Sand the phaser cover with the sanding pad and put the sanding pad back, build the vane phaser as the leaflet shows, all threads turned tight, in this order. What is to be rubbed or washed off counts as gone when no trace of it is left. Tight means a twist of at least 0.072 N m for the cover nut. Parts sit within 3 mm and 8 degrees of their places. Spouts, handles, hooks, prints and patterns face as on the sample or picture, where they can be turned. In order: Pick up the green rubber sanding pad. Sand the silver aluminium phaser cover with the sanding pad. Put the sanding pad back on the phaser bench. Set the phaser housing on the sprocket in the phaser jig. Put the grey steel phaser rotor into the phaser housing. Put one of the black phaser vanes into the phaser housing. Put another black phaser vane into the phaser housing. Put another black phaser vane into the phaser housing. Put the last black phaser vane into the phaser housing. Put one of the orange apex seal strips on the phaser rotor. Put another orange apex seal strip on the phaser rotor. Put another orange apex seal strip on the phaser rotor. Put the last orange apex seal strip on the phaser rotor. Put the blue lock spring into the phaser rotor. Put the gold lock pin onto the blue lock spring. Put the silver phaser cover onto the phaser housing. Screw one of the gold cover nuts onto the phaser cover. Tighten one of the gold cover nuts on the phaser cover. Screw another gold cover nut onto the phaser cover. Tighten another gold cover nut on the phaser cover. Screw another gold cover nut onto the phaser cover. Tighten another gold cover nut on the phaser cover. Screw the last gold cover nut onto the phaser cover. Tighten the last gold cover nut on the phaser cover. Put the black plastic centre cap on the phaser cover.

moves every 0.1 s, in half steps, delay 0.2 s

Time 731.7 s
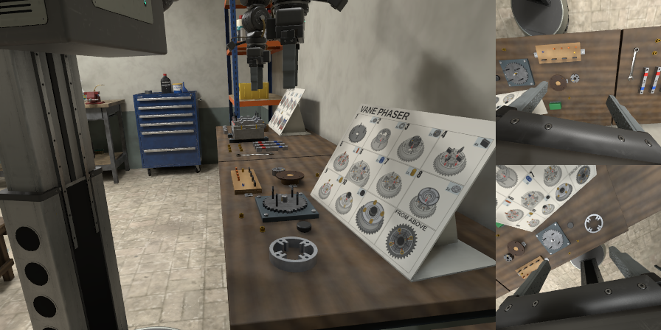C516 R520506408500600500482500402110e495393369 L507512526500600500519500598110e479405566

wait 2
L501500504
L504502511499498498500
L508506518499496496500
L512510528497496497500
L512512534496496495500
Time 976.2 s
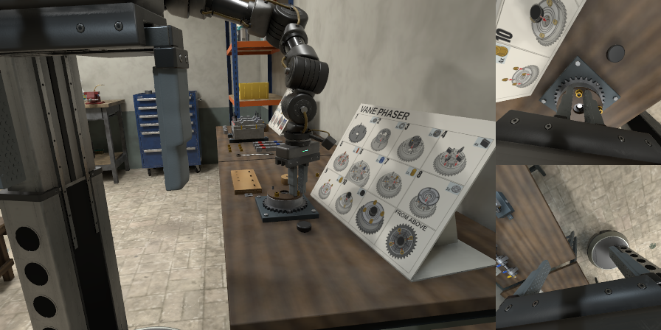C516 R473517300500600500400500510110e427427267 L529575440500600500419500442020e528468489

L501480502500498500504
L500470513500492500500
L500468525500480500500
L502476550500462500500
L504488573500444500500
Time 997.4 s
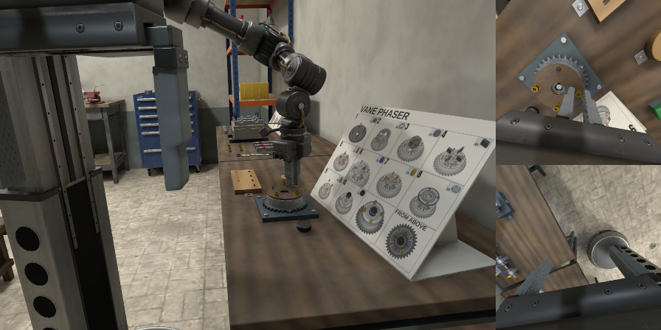C516 R473517300500600500400500510110e427427267 L528574454500600500562500578016e519482509

L500500500500388500484
L500500500500428500500
L500500500500470500500
hold
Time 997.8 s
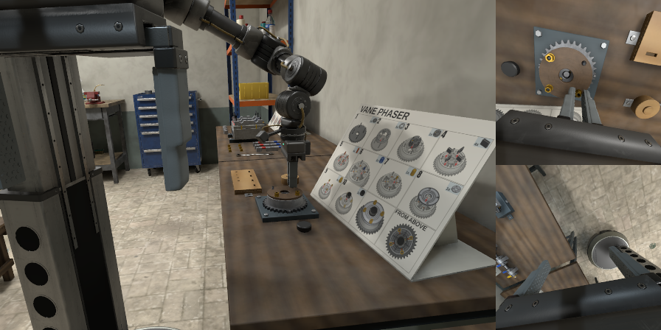C516 R473517300500600500400500510110e427427267 L527574454500600500488500599010e517485510

hold
hold
hold
L500500500500550500500
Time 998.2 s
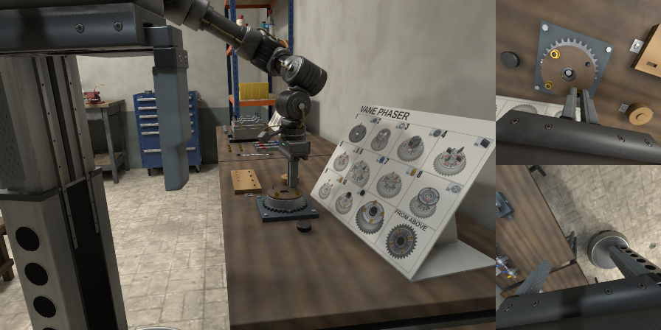C516 R473517300500600500400500510110e427427267 L527574454500600500482500598009e517486510

L500500500500598500500
L500500500500624500500e514474497
L500500500500626500500
L500500500500628500500
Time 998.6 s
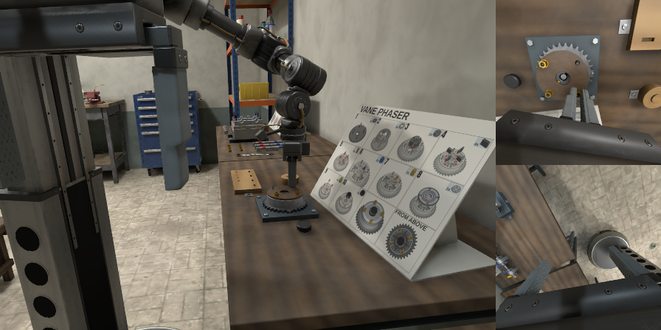C516 R472517300500600500400500510110e427427267 L527574454500600500525500597009e518485510

L500500500500626500500
L500500500500626500500e516472490
L499500498500626500500
L499500498500626500500
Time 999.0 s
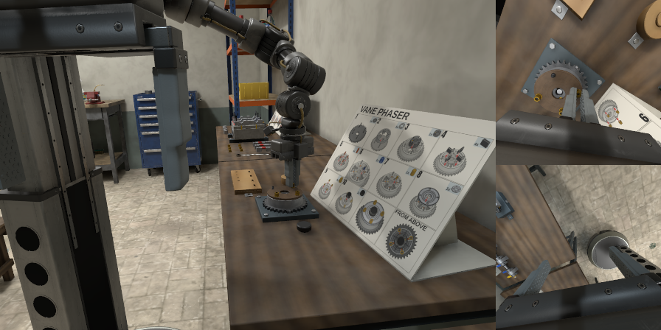C516 R473517300500600500400500510110e427427267 L528574454500600500591500541009e520480509

L499500498500628500500
L499500498500628500500e514472487
L499500498500628500500
L499500498500626500500
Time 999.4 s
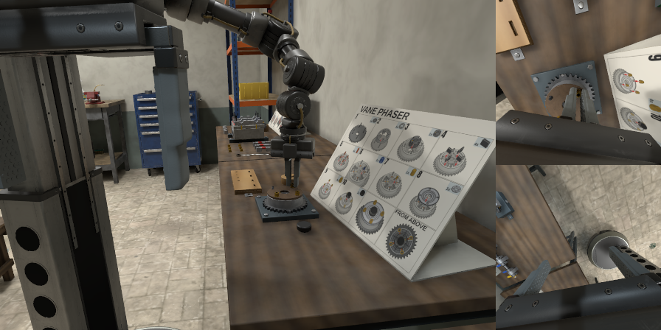C516 R473517300500600500400500510110e427427267 L528574454500600500590500456009e523475507

L499500498500626500500e512472485
L497500499498628501500
L497500499500628500500
L497500499500626500500e512470479
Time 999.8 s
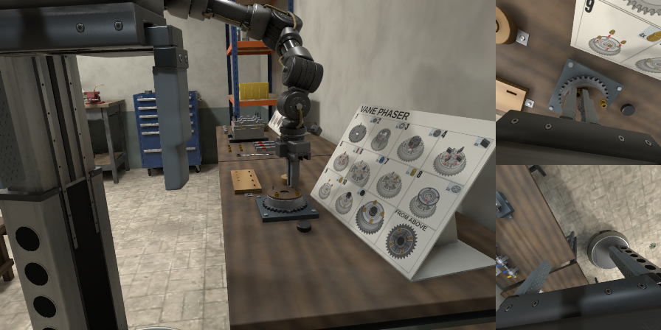C516 R473517300500600500400500510110e427427267 L528574454500600500522500402009e526469504

L498500501500626500500e508478487
L498500501500628500500
L498500501500626500500e500498500
L498500501500628500500e500500500
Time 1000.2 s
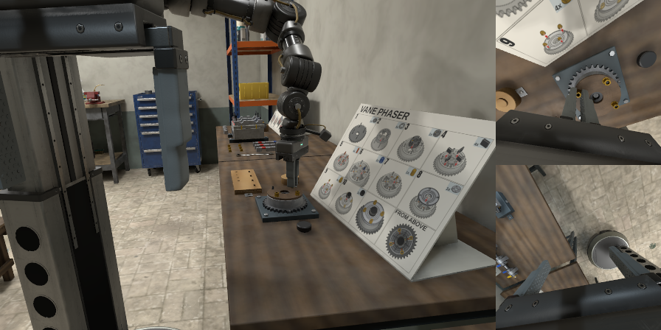C516 R473517300500600500400500510110e427427267 L528574454500600500439500421009e528464500

L498500501500626500500e499504503
L500500500500628500500e498508505
L500500500500626500500
L500500500500626500500e499502503
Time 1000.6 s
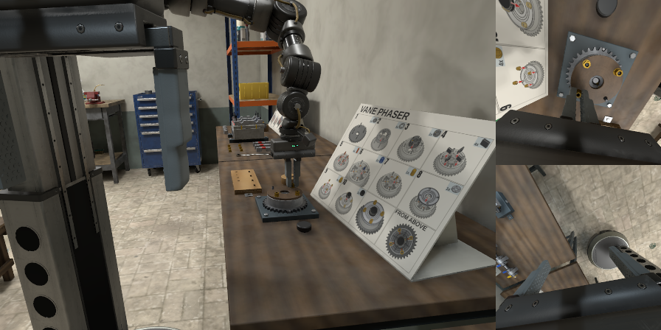C516 R473517300500600500400500510110e427427267 L528574454500600500400500498009e528463499

L500500500500626500500
L500500500500628500500
L500500500500618500510
L500500500500576500507
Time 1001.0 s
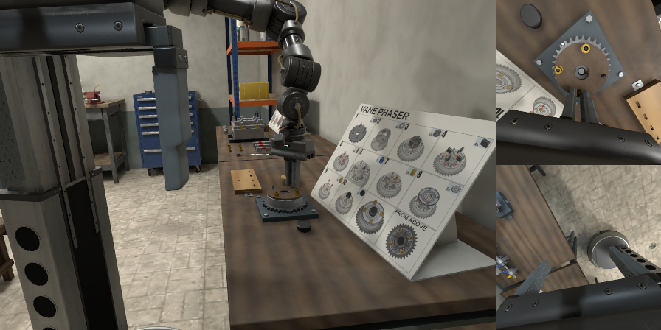C516 R473517300500600500400500510110e427427267 L527575454500600499436500577009e528463499

L500500500500532500500
hold
L501498502500492500500
L501498502500450500500
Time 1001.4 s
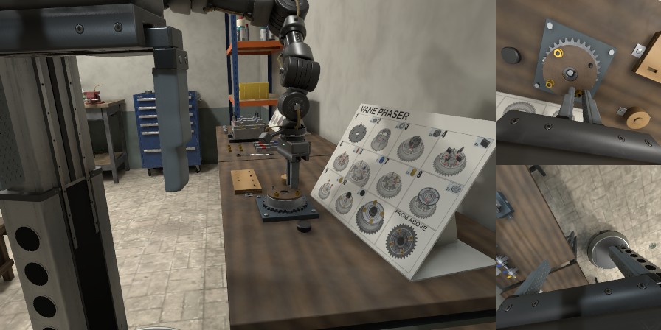C516 R473517300500600500400500510110e427427267 L527575453500600499476500597016e529460496

L500500500500406500500
L500502500500382500500
L500500500500376500500
L501500502500376500500
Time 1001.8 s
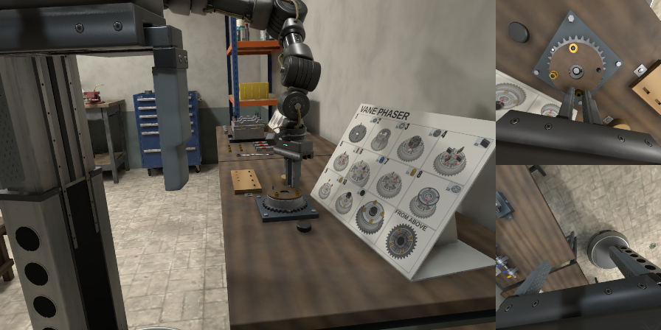C516 R473517300500600500400500510110e427427267 L527574453500600499438500578016e529462498

L500500500500376500500
L498500501500376500500
L499500498500376500500
L500500500500376500500
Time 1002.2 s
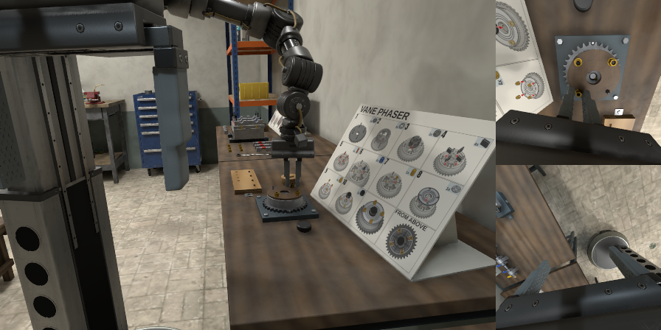C516 R473517300500600500400500510110e427427267 L528574454500600499400500502016e526468503

L500500500501376502500e491522510
L500500500500376500500
L500500500500378500500
L498502501500376500500
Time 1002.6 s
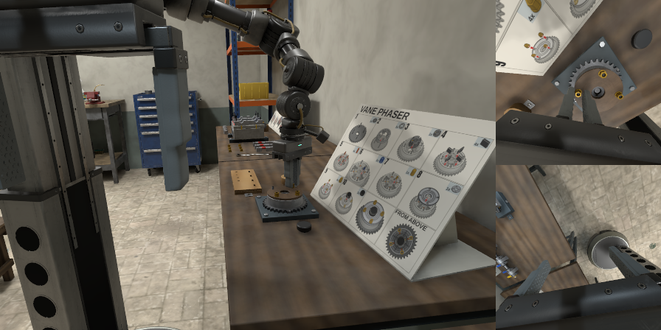C516 R473517300500600500400500510110e427427267 L528574454500600500434499425016e524474506

L500500500500376500500
L500500500500376500500
L500500500500376500500e489520506
L500500500501376502500
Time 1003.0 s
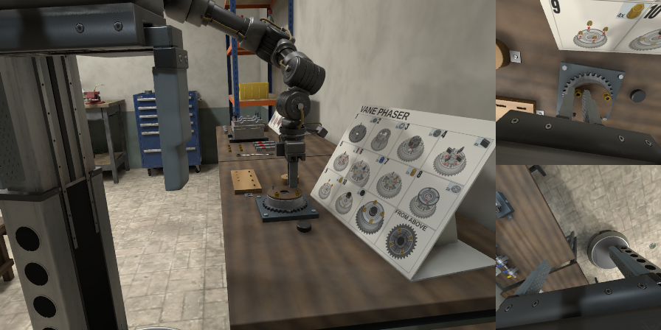C516 R473517300500600500400500510110e427427267 L528574454500600499515499401016e521479508

L500500500501376502500e497504499
L498500501500376500500
L500500500500376500500e502496499
L498502501500376500500
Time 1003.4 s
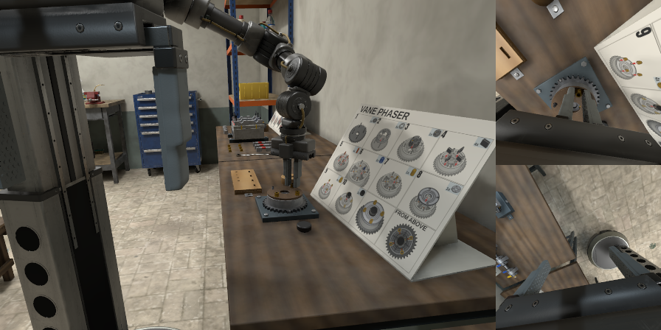C516 R473517300500600500400500510110e427427267 L528574454500600500585500448016e519482509

L502498499500376500500e505492496
L498500501501374502500
L502498499500384500484e506490498
L498502501500422500500
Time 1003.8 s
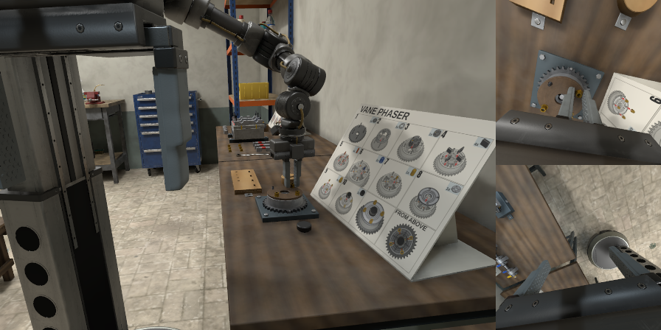C516 R473517300500600500400500510110e427427267 L528574454500600500595500531016e519483510

L502498499500470500500
hold
hold
hold
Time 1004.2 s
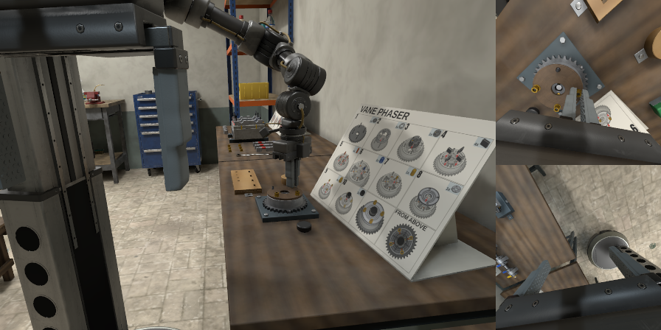C516 R473517300500600500400500510110e427427267 L528575454500600500572500570009e519482509

L500500500500548500500e508486497
L500500500500596500500
L500500500500620500500
L500500500500620500500e514474493
L500500500500624500500
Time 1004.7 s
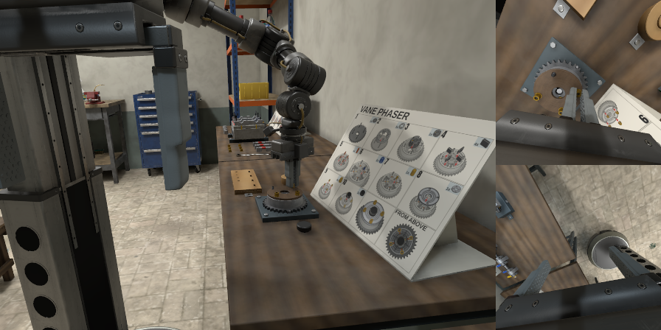C516 R472517300500600500400500510110e427427267 L528575454500600500590500543009e521480508

L500500500500624500500
L500500500499622498500
L500500500499624498500e513470487
L500500500500624500500
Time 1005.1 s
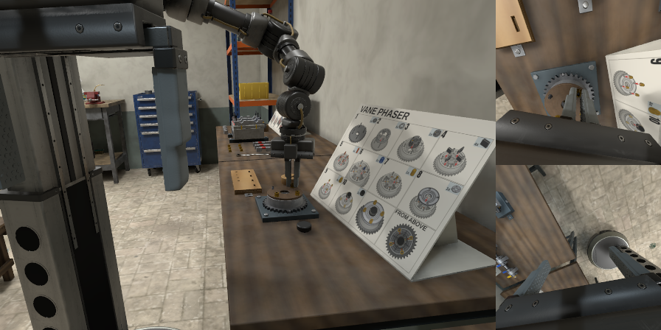C516 R472517300500600500400500510110e427428267 L528575454500600500592500461009e523475507

L500500500500622500500
L500500500500622500500
L500500500500624500500e513470481
L500500500500624500500
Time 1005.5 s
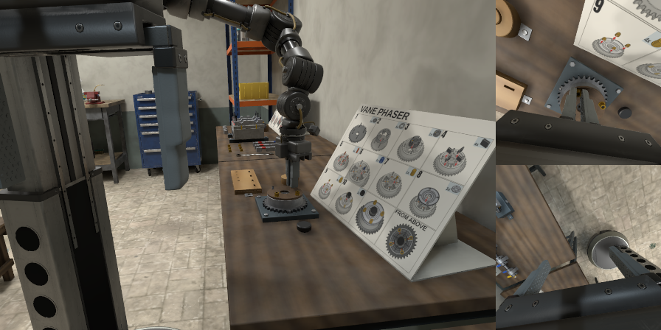C516 R472517300500600500400500510110e427427267 L528575454500600500531500405009e526469504

L500500500500622500500e508480487
L500500500500622500500
L500500500500624500500e501498502
L500500500498622501500
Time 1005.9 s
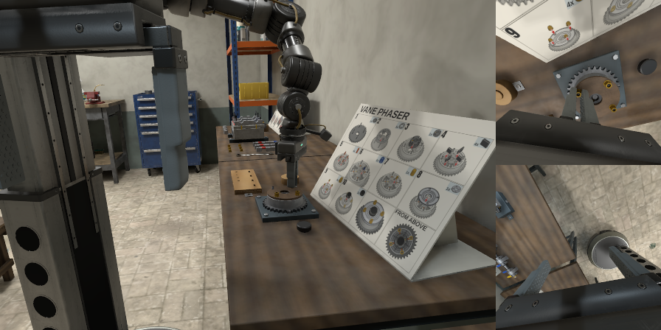C516 R472517300500600500400500510110e427427267 L528575454500600500448500415009e528464500

L500500500498624501500e498504507
L500500500500622500500e499502503
L500500500499622498500e499502503
L500500500499624498500e499502503
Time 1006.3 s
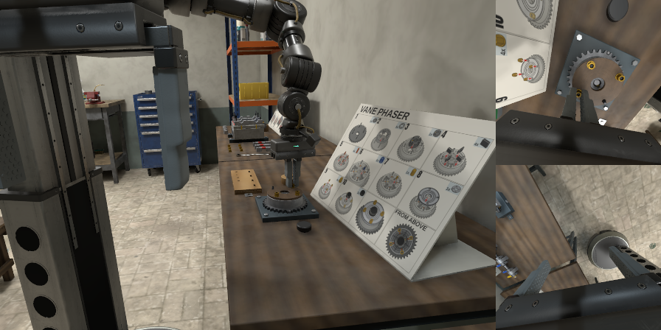C516 R473517300500600500400500510110e427427267 L528575454500600500401500484009e528463499

L500500500500622500500
L500500500500622500500
L500500500500614500510
L500500500500574500507
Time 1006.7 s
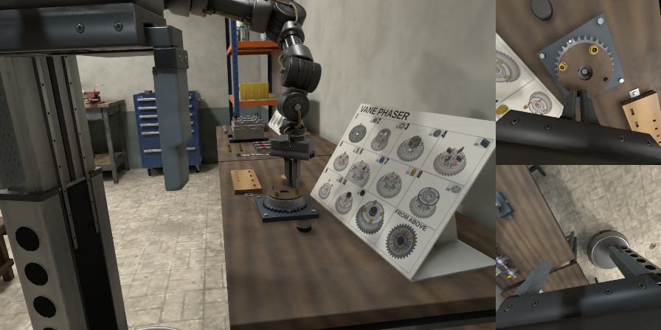C516 R473517300500600500400500510110e427427267 L528575454500600500424500565009e528463499

L500500500500532500500
L500498500
hold
hold
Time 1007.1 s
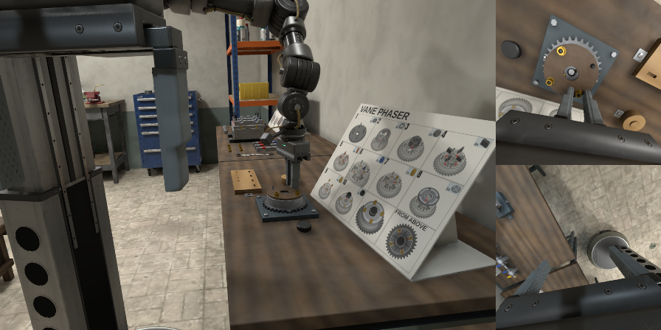C516 R473517300500600500400500510110e427427267 L528575454500600500469500595019e529460496

L500500500500492500500
L500500500500452500500
L500500500500406500500
L500500500500382500500
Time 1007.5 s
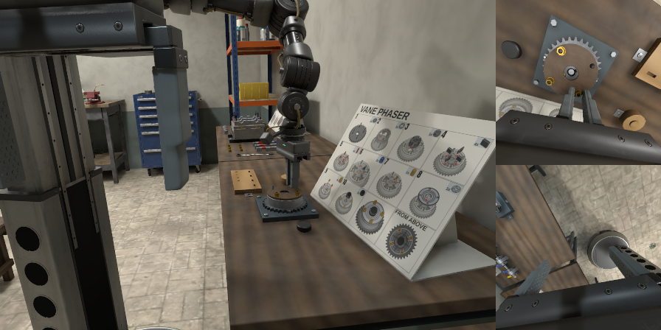C516 R473517300500600500400500510110e427427267 L527575454500600499468500595016e529460497

L501500502500378500500
L499500503500376500500
L500500500500374500500
L500502500500376500500
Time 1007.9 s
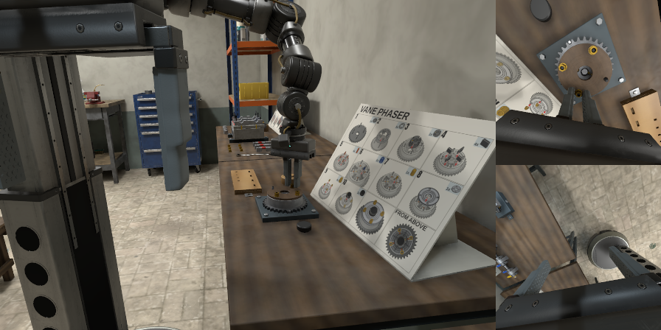C516 R473517300500600500400500510110e427427267 L528575454500600500413500549016e527465501

L499500498500374500500
L500500500500376500500
L500500500500376500500
L498502501500376500500
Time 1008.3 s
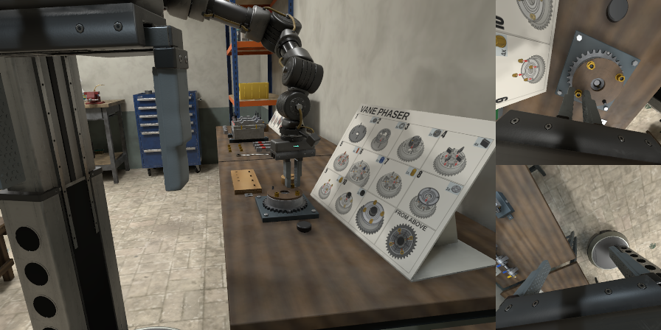C516 R473517300500600500400500510110e427427267 L528575454500600500407500464016e525471505

L500500500500376500500
L500500500500378500500e490520508
L500500500500376500500
L500500500500376500500
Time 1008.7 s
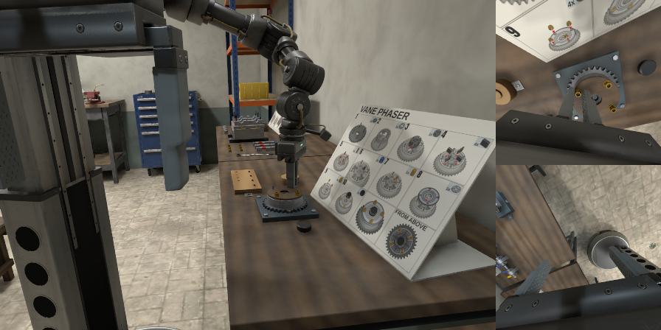C516 R473517300500600500400500510110e427427267 L528575454500600500468500405016e522477508

L498500501500374500500
L500500500500376500500e491514505
L500500500500376500500e498502501
L500500500500376500500e502496499
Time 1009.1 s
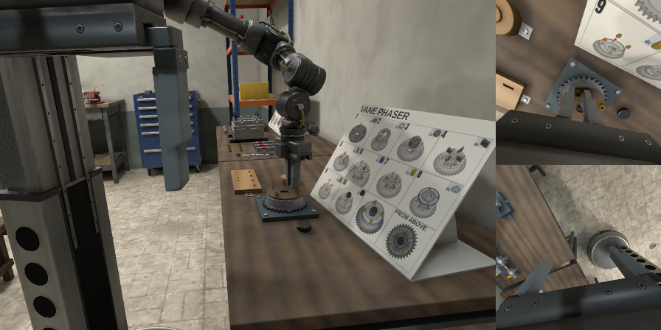C516 R473517300500600500400500510110e427427267 L528575454500600500552500415016e519482509

L500500500501376502500e502498499
L500500500501376502500
L500500500500376500500e500500500
L498500501500376500500e499500503
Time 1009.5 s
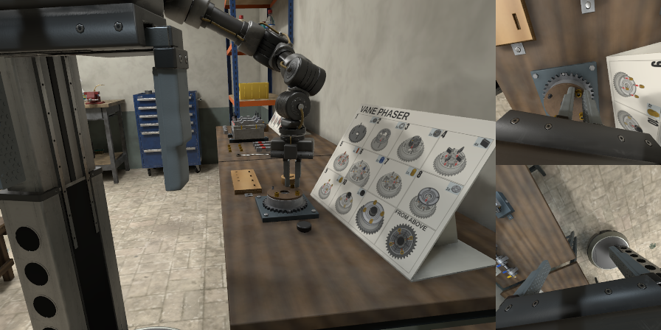C516 R473517300500600500400500510110e427427267 L528575454500600500599500485016e519482509

L500498500500382500484e504492501
L498500501500424500500
L502500499500468500500
L500500500
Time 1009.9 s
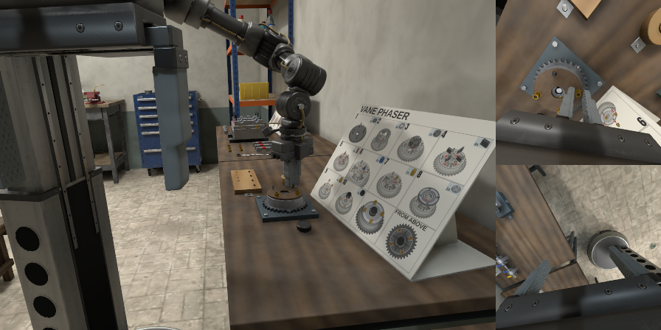C516 R473517300500600500400500510110e427427267 L527575454500600500576500565016e519483509

hold
hold
hold
hold
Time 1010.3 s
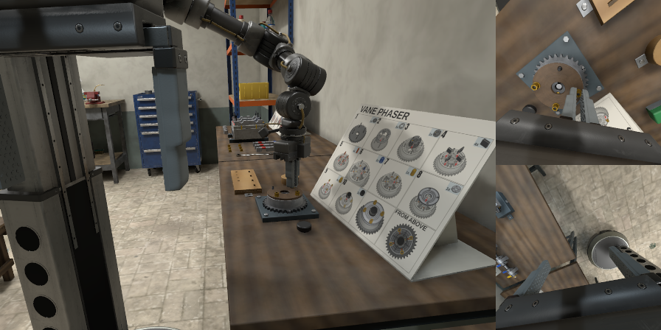C516 R472517300500600500400500510110e427428267 L528575454500600500566500575009e519482509

L500502500
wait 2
L500502500500544500500
L500502500500588500500e511480494
L500502500500612500500
L500502500500614500500
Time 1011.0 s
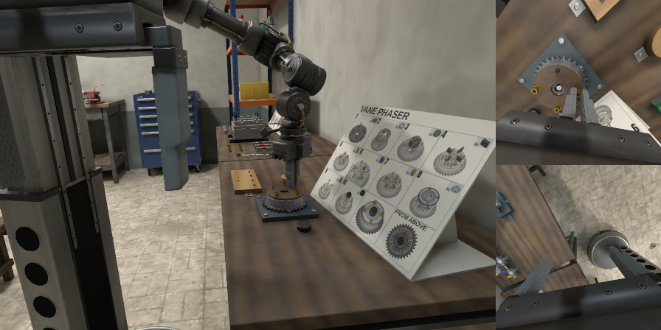C516 R472517300500600500400500510110e427427267 L528575454500600500579500561009e519482509

L500502500500612500500
L500502500500612500500e514474491
L500502500500614500500
L500502500500612500500
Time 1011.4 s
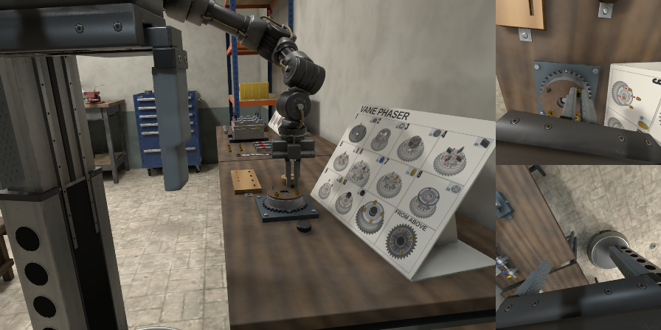C516 R472517300500600500400500510110e427427267 L528575454500600500599500486009e522477508

L500502500500612500500
L500502500500614500500e512474485
L500502500500612500500
L500502500500610500500
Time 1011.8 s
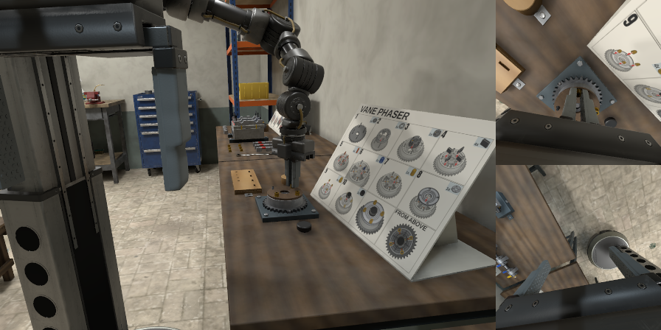C516 R472517300500600500400500510110e427427267 L528575454500600500560500420009e524473505

L500502500500594500500
L500502500500578500500e508480487
L500502500500568500500
L500502500500564500500
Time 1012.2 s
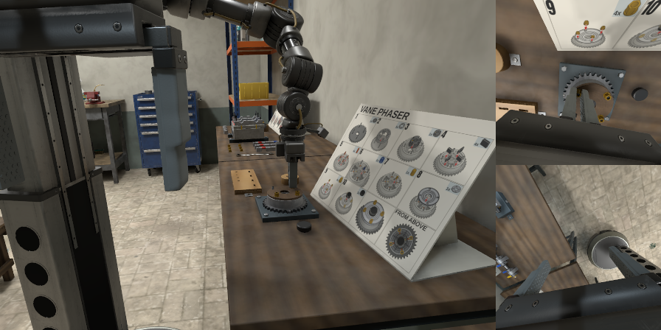C516 R472517300500600500400500510110e427427267 L528575454500600500493500400009e527468503

L500502500500564500500
L500502500500566500500
L500502500500564500500e500500500
L500502500500564500500
